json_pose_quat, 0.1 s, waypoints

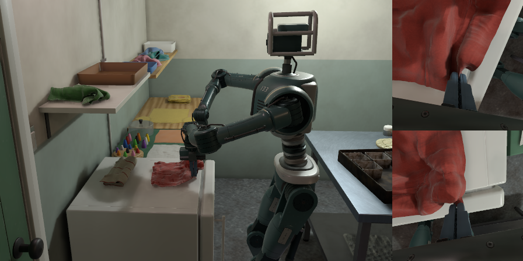R 375 -156 60, -6 0 -100, 4 -100 0, 1. L 407 34 52, -6 0 -100, -100 -2 6, 2. Base. Camera 291 1581 773, 6 -95 -32, -100 -7 0
{"right": {"position": [0.375, -0.156, 0.060], "rotation": [0.002, -0.999, -0.019, 0.029], "gripper": 0.001}, "left": {"position": [0.407, 0.034, 0.052], "rotation": [0.020, 0.715, -0.698, -0.020], "gripper": 0.002}, "base": [0.000, 0.000, 0.000]}

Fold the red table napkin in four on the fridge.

{"right": {"position": [0.386, -0.152, 0.074], "rotation": [0.002, -0.999, -0.019, 0.031], "gripper": 0.000}, "left": {"position": [0.413, 0.037, 0.066], "rotation": [0.023, 0.716, -0.697, -0.024], "gripper": 0.000}}
